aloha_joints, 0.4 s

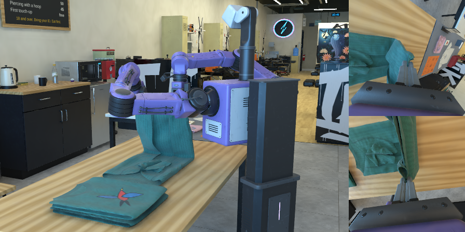R joints 122 -8 89 86 89 105 20, 318 160 1064, 0 0 -100, 63 -77 0, 4. L joints 151 89 47 122 -45 -83 -84, 462 284 1060, 37 -46 -81, 51 -63 59, 4. Torso joints 711. Base. Camera -1175 1061 1346, 85 -50 -18, -50 -86 0
[2.630, 1.547, 0.821, 2.127, -0.785, -1.446, -1.459, 0.04, 2.131, -0.141, 1.549, 1.500, 1.560, 1.829, 0.358, 0.05, 0.711, 0.000, 0.000, 0.000]

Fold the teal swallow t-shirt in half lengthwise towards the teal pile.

[2.575, 1.375, 0.811, 2.071, -0.741, -1.293, -1.566, 0.04, 2.125, -0.060, 1.539, 1.567, 1.554, 1.826, 0.414, 0.04, 0.711, 0.000, 0.000, 0.059]
